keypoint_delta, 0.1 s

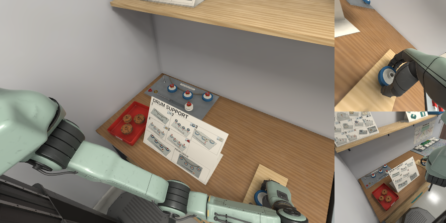R 334 818 171, 0 100 0, 49 -1 87, 67, tips 20 11 149, 31 98 150, 8 97 150, -13 49 76. Base. Camera 855, -8 76 65, 99 10 0

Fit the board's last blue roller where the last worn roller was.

R500485500508500513493500487t500516499i499491500m500490499r500500497 B500500500
